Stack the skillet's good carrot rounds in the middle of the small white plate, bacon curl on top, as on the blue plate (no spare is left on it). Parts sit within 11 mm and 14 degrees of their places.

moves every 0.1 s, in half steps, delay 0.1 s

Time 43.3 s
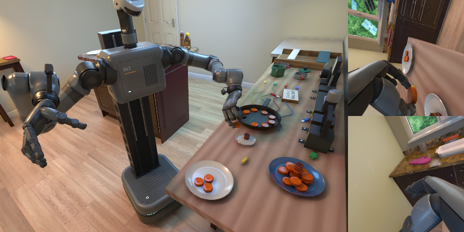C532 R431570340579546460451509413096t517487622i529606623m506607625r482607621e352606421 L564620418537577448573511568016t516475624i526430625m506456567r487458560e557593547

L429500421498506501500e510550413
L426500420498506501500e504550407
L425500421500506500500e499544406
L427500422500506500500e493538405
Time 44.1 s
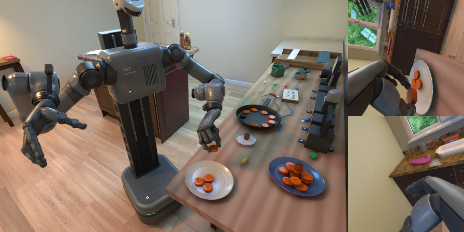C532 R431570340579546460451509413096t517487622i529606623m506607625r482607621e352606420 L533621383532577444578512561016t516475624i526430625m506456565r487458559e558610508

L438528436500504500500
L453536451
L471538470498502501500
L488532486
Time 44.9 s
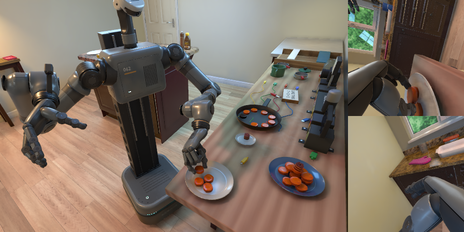C532 R431570340579546460451509413096t517487622i529606623m506607625r482607621e352606421 L520631369530577444580512559016t516476624i526430625m506456566r487458558e550616491

Lm500500502
L502502499
L502508499
L500514500
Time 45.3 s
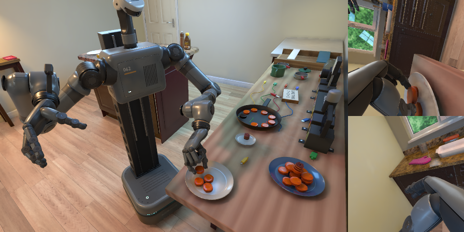C532 R431570340579546460451509413096t517487622i529606623m506607625r482607621e352606421 L520631369530577444580512559016t516476624i526430625m506456568r487459560e550616491

L500522500
L500522500
L500516500
L500510500
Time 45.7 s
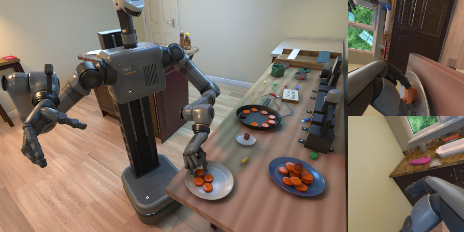C532 R431570340579546460451509413096t517487622i529606623m506607625r482607621e352606420 L520636369530577444580512559016t516476624i526430625m506456568r487459560e549617492

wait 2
Lr500500501
L500498500t500498500i500501500
Lt500501500i500499500r500500499
L500496500i500499500r500500499
L501488502t500502500i500498500
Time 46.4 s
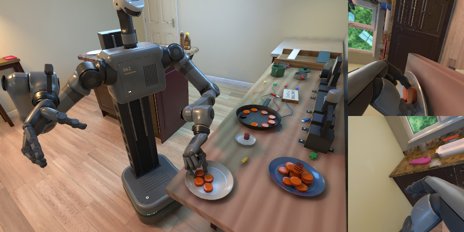C532 R431570340579546460451509413096t517487622i529606623m506607625r482607621e352606421 L520636368530577444580512559017t516477624i526429625m506456568r487459561e549617492

L501476502t500503500i500498500
L508456507502492499500t500505500i500496500r500500501
L519442517504482502500t500505500m500500503r500501503
L534446531505474504500m500500505r500501505
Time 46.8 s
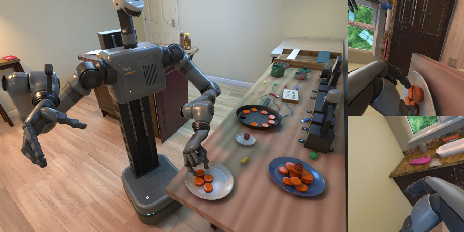C532 R431570340579546460451509413096t517487622i529606623m506607625r482607621e352606421 L521631369532577445578512561022t516480624i526427625m506456568r487459560e550616492

L547460542507468505500m500500505r500501505
L555472547507464505500t501501500m500500504e499510526
L556482549506464506500r500500502
L553490548506464506500
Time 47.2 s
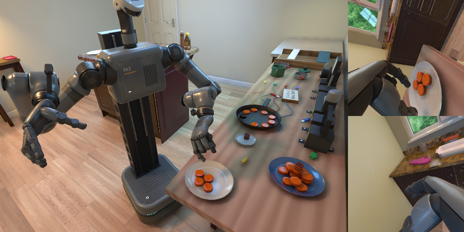C532 R431570340579546460451509413096t517487622i529606623m506607625r482607621e352606421 L531621378540581456562511578026t516483624i526425625m506456573r487460565e551616496

L552494546506464506500
L551498544506464506500
L550498543506464506500
L550498543506464506500
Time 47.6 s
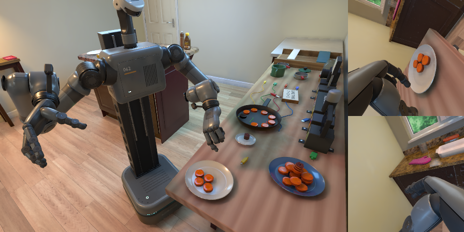C532 R431570340579546460451509413096t517487622i529606623m506607625r482607621e352606421 L542620389545584471538511592026t517483624i526425625m506456574r487460566e550618503

L548500544505464509500
L548500544502464508500
L548500544502464508500
L548500544502464508500
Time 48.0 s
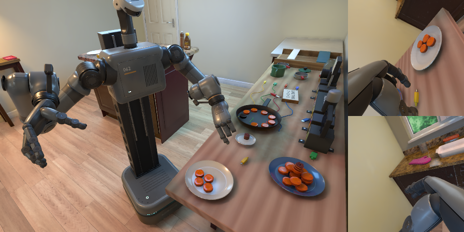C532 R431570340579546460451509413096t517487622i529606623m506607625r482607621e352606421 L553620399546588486511510599026t517483624i526425625m506456574r487460566e549620507

L550498543502464508500
L550500543502464508500
L550500543502464508500
L548500544501464509500
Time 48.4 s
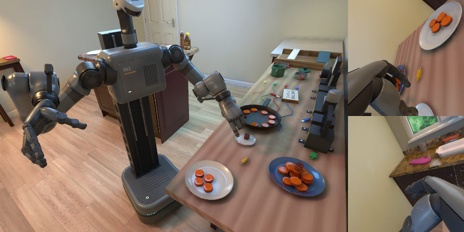C532 R431570340579546460451509413096t517487622i529606623m506607625r482607621e352606421 L564620409542591499484508598026t517483624i526425625m506456574r487460566e548621511

L549500545500464507500
L552500546500466507500
L553500548500466507500
L554502550497464506500
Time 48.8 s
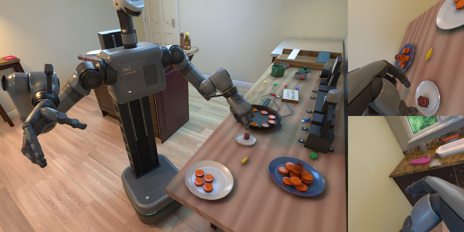C532 R431570340579546460451509413096t517487622i529606623m506607625r482607621e352606421 L575620420534594509458507590026t517483624i526425625m506456574r487460566e547622514

L554504550497464506500
L558508552497464506500
L558512552497464506500
L552522551497468506500
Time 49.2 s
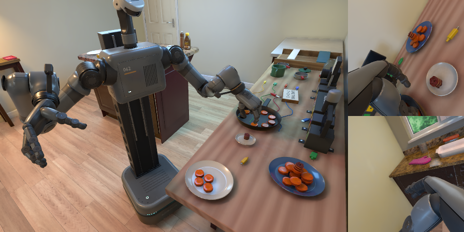C532 R431570340579546460451509413096t517487622i529606623m506607625r482607621e352606421 L586621431525596514434506575026t517483624i526425625m506456574r487460566e545623518

L546528543496474505500
L529526527498482504500
L511520512500490500500
L502512503
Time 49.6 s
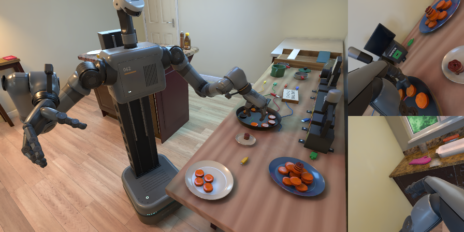C532 R431570340579546460451509413096t517487622i529606623m506607625r482607621e352606421 L596626440518597516420504560026t517483624i526425625m506456574r487460566e542625522

L500504500
L500500500500500500500
hold
L500502500
L501508497
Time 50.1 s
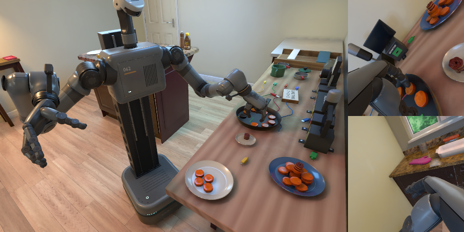C532 R431570340579546460451509413096t517487622i529606623m506607625r482607621e352606421 L596628441518597516419505559026t517483624i526425625m506456574r487460566e542625522

L501516497
L499528498
L500536500
L500532500
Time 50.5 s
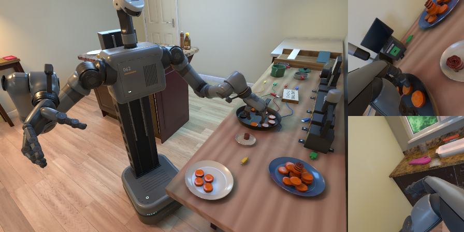C532 R431570340579546460451509413096t517487622i529606623m506607625r482607621e352606421 L596632440518597517419505559026t517483624i526425625m506456574r487460566e541626523

L500520500
L500510500
hold
hold
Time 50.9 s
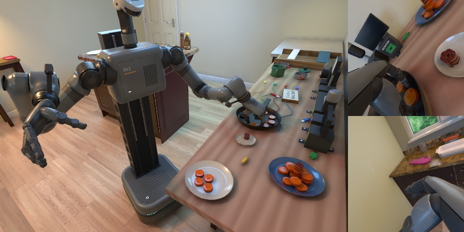C532 R431570340579546460451509413096t517487622i529606623m506607625r482607621e352606421 L596636440518597516419505559026t517483624i526425625m506456574r487460566e539627524

Lt500495500i500506500
hold
Lt500495500
Lt500495500i499506500
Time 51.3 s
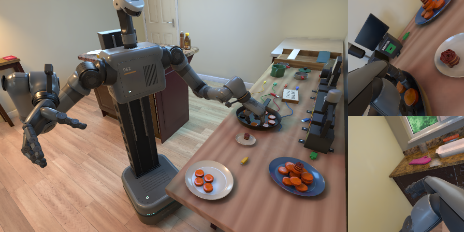C532 R431570340579546460451509413096t517487622i529606623m506607625r482607621e352606421 L596636440518597516419505559021t517480624i526429625m506456574r487460566e539627524

Lt500496500i500506500
Lt500496500i499507500
Lt500499500i500504499
Lt500495499i499507498m500500499r500500499
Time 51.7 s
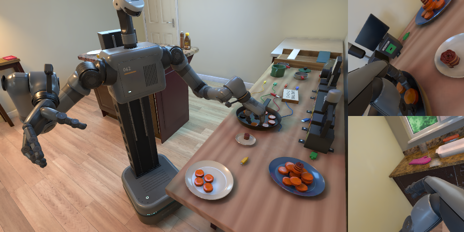C532 R431570340579546460451509413096t517487622i529606623m506607625r482607621e352606421 L596636440518597516419505559016t517477624i525432626m506456574r487460566e539627524

Lt501493498i500508497m500500497r500500497
Lt501491498i499509498
Lm500500497r500500497
Lt501493499i499507499m500500497r500500497
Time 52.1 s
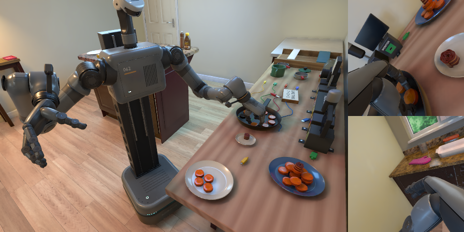C532 R431570340579546460451509413096t517487622i529606623m506607625r482607621e352606421 L596636440518597516419505559015t516476623i525433625m506456572r487460564e539627524

Lt502493499i500508498m500500497
Lt502492499m500500497r500500497
Lm500500497r500499498
L500496500m500500497r500499498
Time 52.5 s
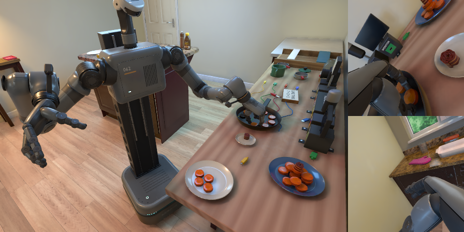C532 R431570340579546460451509413096t517487622i529606623m506607625r482607621e352606421 L596636440518597516419505559015t516476624i525433625m506456568r487460560e539627524

L500484500
L498466497500506500500t502494499i500507499r500499499
L491450492500516500500t502495499i500505499r500499500
L483448482500524500500m500500501r500500501
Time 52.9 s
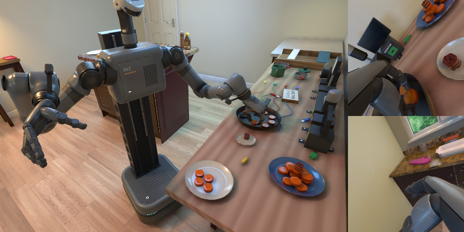C532 R431570340579546460451509413096t517487622i529606623m506607625r482607621e352606421 L596632440518597516422505562015t516477624i525433625m506456566r487458559e540626523

L473456474500532500500m500500502
L465468467501536502500r500501502e516486495
L463478464500536500500e513488495
L463484464498536501500
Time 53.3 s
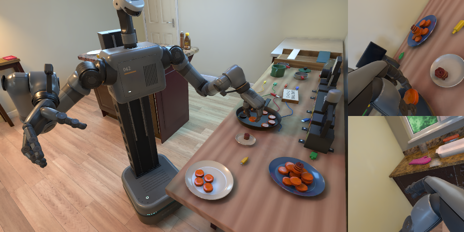C532 R431569340579546460451509413096t517487622i529606623m506607625r482607621e352606421 L589623433522597511439505579016t517477624i525433625m506456568r487459560e544624522

L463490464498538501500
L463492464500538500500
L464494465500536500500
L464496465499536503500
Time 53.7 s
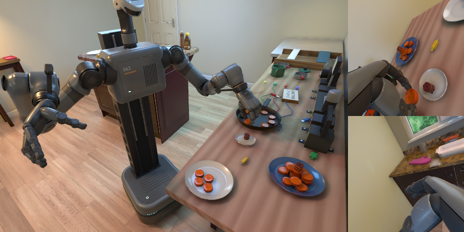C532 R431570340579546460451509413096t517487622i529606623m506607625r482607621e352606421 L581621425525597505463505593016t517477624i525433625m506456568r487459561e546622520

L466498464499536503500
L467498466500536500500
L468500468500536500500
L468500468498538501500
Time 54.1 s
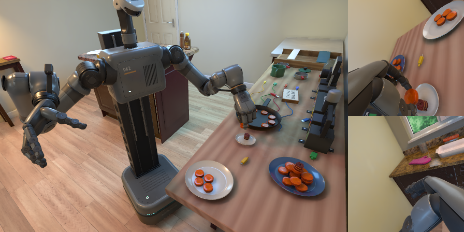C532 R431570340579546460451509413096t517487622i529606623m506607625r482607621e352606421 L574620417525597498490504599016t517477624i525433625m506456568r487459561e548621517

L466500469498538501500
L466498469498536501500
L468500468501536502500
L468500468501536502500
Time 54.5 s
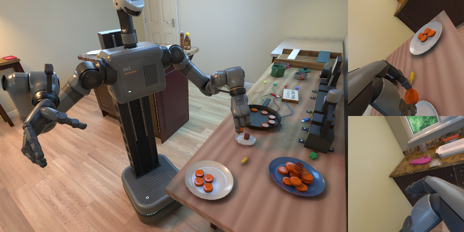C532 R431570340579546460451509413096t517487622i529606623m506607625r482607621e352606421 L566620410523597491518505598016t517477624i525433625m506456568r487459561e549619514

L468500468498536501500
L468500468498538501500
L466498469500538500500
L466498469500536500500
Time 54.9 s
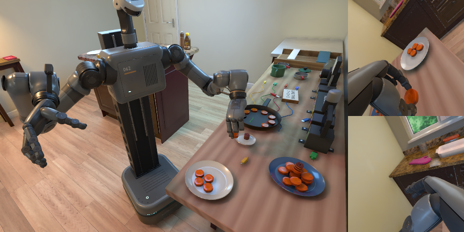C532 R431570340579546460451509413096t517487622i529606623m506607625r482607621e352606421 L559620402519597485545505589016t517477624i525433625m506456568r487459561e552617508

L466500469498536501500
L467500466498536501500t501493499m500500501
L467500466501536502500i500506499
L465500467501536502500t501492498i500507498m500500499r500499499
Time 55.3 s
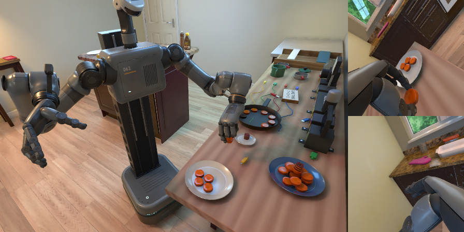C532 R431570340579546460451509413096t517487622i529606623m506607625r482607621e352606421 L552620395515597480568505573016t517477624i525433625m506456568r487459561e553614500

L465502467500538500500i499508498r500499498
L465502467500538500500m500500498
L462504466500536500500m500500498
L464504465498536501500r500500499
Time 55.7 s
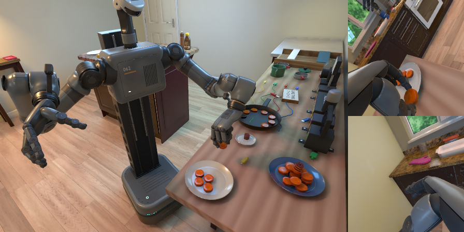C532 R431570340579546460451509413096t517487622i529606623m506607625r482607621e352606421 L544621387508597478586504551015t516477623i525433625m506456567r487458559e554610489

L463506464498536501500
L463510464500536500500
L460514463500536500500
L461522465500536500500
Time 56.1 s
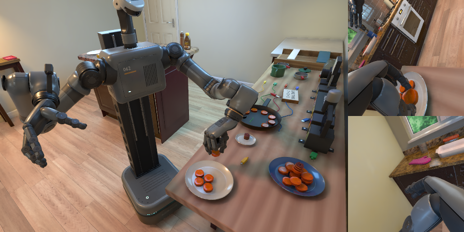C532 R431570340579546460451509413096t517487622i529606623m506607625r482607621e352606421 L535623379502597476597505525015t516477623i525433625m506456566r487458558e551606478

L465532467500536500500
L475534477500528500500
L487528489500516500500
L496518498500508500500
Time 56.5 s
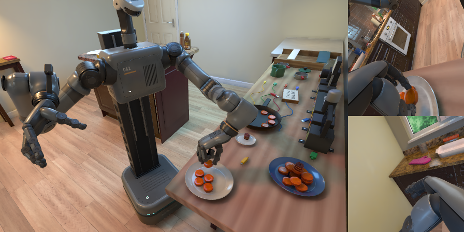C532 R430570340579546460451509413096t517487622i529606623m506607625r482607621e352606421 L529629373496597476600505502015t516477623i525433625m506456566r487458558e546601467

Lt501495500i499506499
Li499505499m500500501r500500501
Lm500500502r500500502
Lt502494499
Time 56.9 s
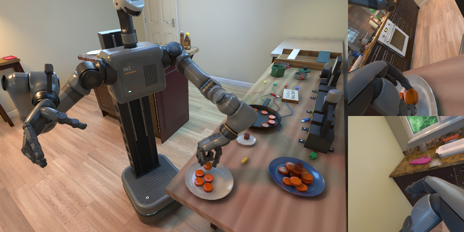C532 R431570340579546460451509413096t517487622i529606623m506607625r482607621e352606421 L528631373495597477600505500016t516477624i525433625m506456566r487458559e545601466

L502504499m500500502
L502508499
L500514500
L500522500
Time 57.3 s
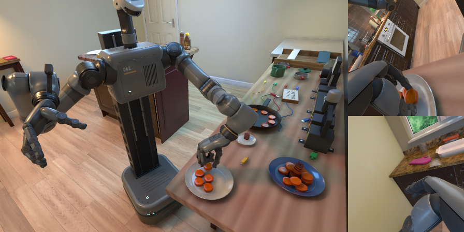C532 R431570340579546460451509413096t517487622i529606623m506607625r482607621e352606421 L529632372495597477600505500016t517477624i525433625m506456568r487458560e545601466

L500522500
L500516500
L500510500
hold
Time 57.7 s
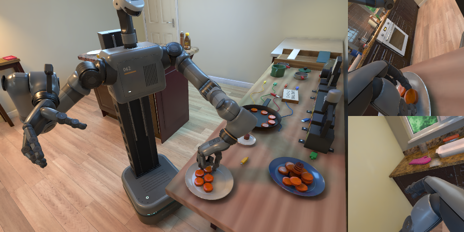C532 R431570340579546460451509413096t517487622i529606623m506607625r482607621e352606421 L529636372495597477600505500016t517477624i525433625m506456568r487458560e545602466

hold
L500500500t501496499i500504499
Lt500499500i500501500
L500498500t500501500i500499500
L501496502t500501500i500499500
L501488502t500502500i500498500
L503478501t500503500i500498500
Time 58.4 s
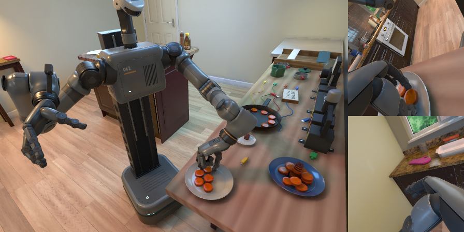C532 R431570340579546460451509413096t517487622i529606623m506607625r482607621e352606421 L529636372495597477600505500018t517478624i525432626m506456568r487458560e545602466

L507460505497490499500t500505500i500494500m500500501r500500501
L515446514496480500500t500503500m500500504r500501503
L526450529496472500500t500501500m500500505r500501505
L536462539496466500500t500499500i500499499m500500505
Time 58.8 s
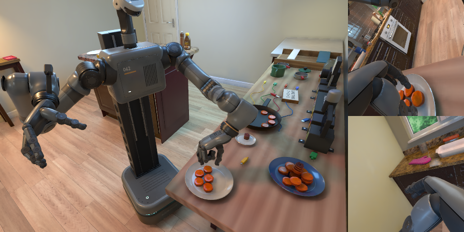C532 R430570340579546460451509413096t517487622i529606623m506607625r482607621e352606421 L530628374497597475600505507024t517482624i526427626m506456569r487458561e547603469

L541476543496464500500r500501503
L543484542494466501500
L543488542495466499500m500500501r500500501
L540492542495464499500r500500501e505528562
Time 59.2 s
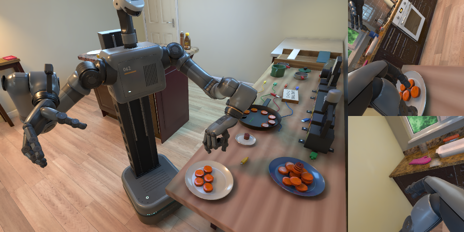C532 R431570340579546460451509413096t517487622i529606623m506607625r482607621e352606421 L539622383504596471594506532024t517481624i526426625m506456574r487460566e552608483

L538496543495464499500
L538498543496464498500
L539498540496464498500
L538500538496464498500
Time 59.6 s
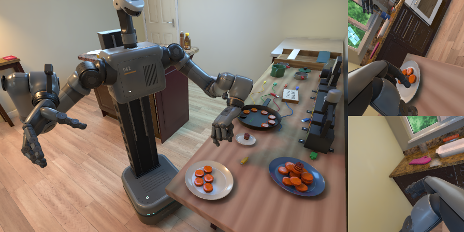C532 R431570340579546460451509413096t517487622i529606623m506607625r482607621e352606421 L548620392514594470582506557024t517481624i526426625m506456575r487460567e553614497

L535500537496466498500
L535500537495466496500
L535500537495464496500
L534500538497464495500
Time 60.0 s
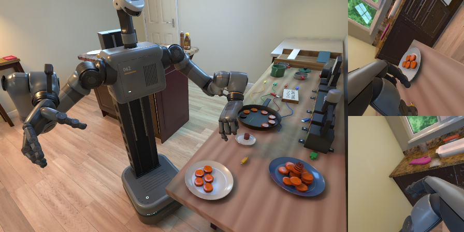C532 R431570340579546460451509413096t517487622i529606623m506607625r482607621e352606421 L556620401524593471564507576024t517481624i526426625m506456575r487460567e552617509

L533500537497464495500
L534500536497464495500
L534502536497464495500e480516530
L534502536497464495500
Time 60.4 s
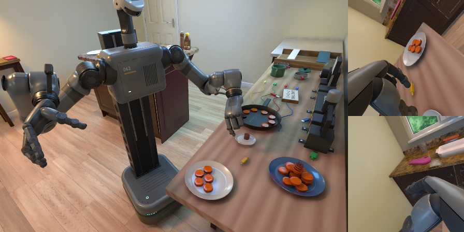C532 R431570340579546460451509413096t517487622i529606623m506607625r482607621e352606421 L564620409534591477541508591024t517481624i526426625m506456575r487460567e549620518

L533500534499464494500
L533500534499464494500
L532500535499464494500
L532500535500466496500
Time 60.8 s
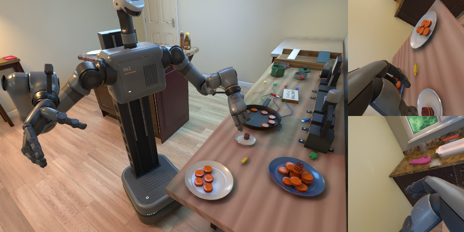C532 R431570340579546460451509413096t517487622i529606623m506607625r482607621e352606421 L572620417542589485515509598024t517481624i526426625m506456575r487460567e545623523

L533500534500466496500
L533502534500464493500
L533502534500464493500
L533500534501464495500
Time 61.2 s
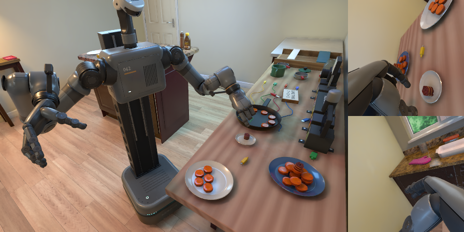C532 R431570340579546460451509413096t517487622i529606623m506607625r482607621e352606421 L579620425548588497489510599024t517481624i526426625m506456575r487460567e542624526

L535500533501464495500
L535500533501464495500
L534500536503464494500
L536500535503464494500
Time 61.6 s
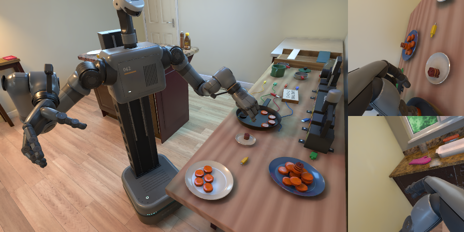C532 R431570340579546460451509413096t517487622i529606623m506607625r482607621e352606421 L587620433550586511462510592024t517481624i526426625m506456575r487460567e541625526

L536500535503464494500
L536500535503464494500
L537500536503464494500
L539502535504466495500
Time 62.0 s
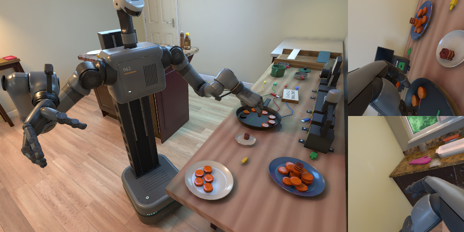C532 R431570340579546460451509413096t517487622i529606623m506607625r482607621e352606421 L595620442548583527439510579024t517481624i526426625m506456575r487460567e541625524

L540502537504466495500
L541502539504464495500
L541504539504464495500
L541506539504464495500
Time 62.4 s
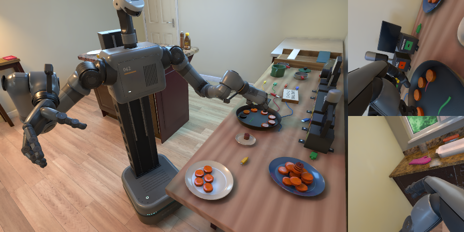C532 R431570340579546460451509413096t517487622i529606623m506607625r482607621e352606421 L603620451542581541421511560024t517481624i526426625m506456575r487460567e543625522

L544508540505464497500
L545512541505466497500
L544520540505466497500
L539526535505468497500
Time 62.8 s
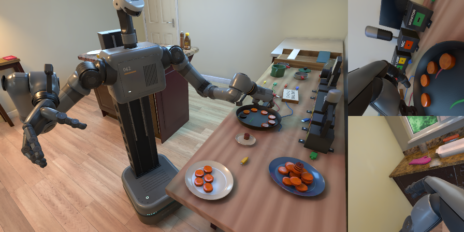C532 R431570340579546460451509413096t517487622i529606623m506607625r482607621e352606421 L612622460531579554408511536024t517481624i526426625m506456575r487460567e545623519

L525524523503480498500
L511522512502490499500
L503512505
hold
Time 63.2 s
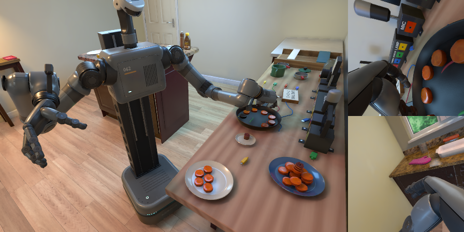C532 R431570340579546460451509413096t517487622i529606623m506607625r482607621e352606421 L618627466522577560403512521024t517481624i526426625m506456575r487460567e545623517

hold
hold
L502508499
L501518497
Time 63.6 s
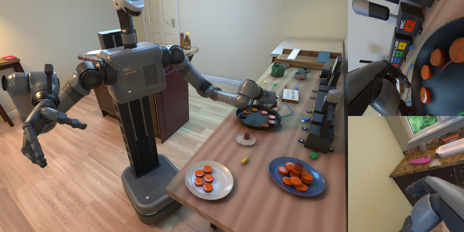C532 R431570340579546460451509413096t517487622i529606623m506607625r482607621e352606421 L618628466522577560403512520024t517481624i526426625m506456575r487460567e545623517

L501530497
L501538497
L502532499
L500520500
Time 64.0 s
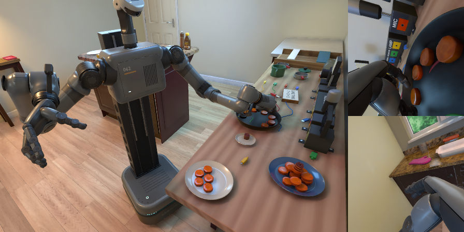C532 R431570340579546460451509413096t517487622i529606623m506607625r482607621e352606421 L618635465522577560403512520024t517481624i526426625m506456575r487460567e544624517

hold
L500502500
Lt501500500
hold
Lt501497500i500502500
Lt501495500i500504500
hold
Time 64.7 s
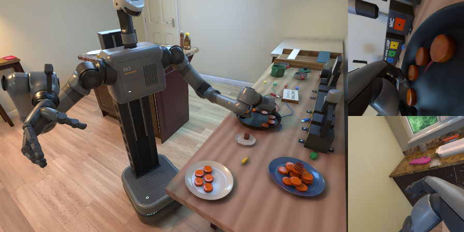C532 R431570340579546460451509413096t517487622i529606623m506607625r482607621e352606421 L618636465522577560403512520023t516481624i526426625m506456575r487460567e543625517

Lt501495500i500504500
Lt500495500i499504500
hold
Lt500499500i500501500
